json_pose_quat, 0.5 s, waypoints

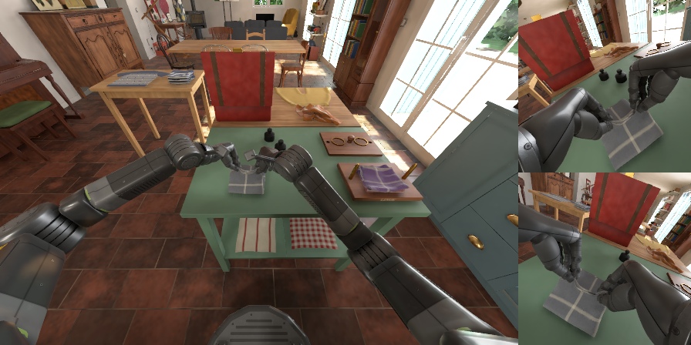R 568 4 92, 18 35 -92, 98 2 20, 0, tips 14 39 125, 20 51 126, 4 50 126, -13 47 122, -28 48 109. L 579 81 98, 9 -37 -92, -95 25 -20, 0, tips 15 -37 125, 22 -47 125, 5 -47 126, -13 -47 122, -28 -49 110. Base. Head 0 40. Camera 124 1 527, 70 0 -71, 0 -100 0
{"right": {"position": [0.568, 0.004, 0.092], "rotation": [0.056, -0.672, -0.713, -0.194], "gripper": 0.000, "thumb": [0.014, 0.039, 0.125], "index": [0.020, 0.051, 0.126], "middle": [0.004, 0.050, 0.126], "ring": [-0.013, 0.047, 0.122], "little": [-0.028, 0.048, 0.109]}, "left": {"position": [0.579, 0.081, 0.098], "rotation": [0.074, 0.586, -0.787, 0.180], "gripper": 0.000, "thumb": [0.015, -0.037, 0.125], "index": [0.022, -0.047, 0.125], "middle": [0.005, -0.047, 0.126], "ring": [-0.013, -0.047, 0.122], "little": [-0.028, -0.049, 0.110]}, "base": [0.000, 0.000, 0.000], "head": [-0.001, 0.699]}

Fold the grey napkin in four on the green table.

{"right": {"position": [0.630, -0.003, 0.056], "rotation": [0.166, -0.709, -0.676, -0.112], "thumb": [0.017, 0.060, 0.117], "index": [0.020, 0.039, 0.121], "middle": [0.005, 0.042, 0.123]}, "left": {"position": [0.644, 0.074, 0.058], "rotation": [0.178, 0.588, -0.785, 0.079], "thumb": [0.017, -0.058, 0.118], "index": [0.020, -0.038, 0.121], "middle": [0.005, -0.042, 0.123]}}
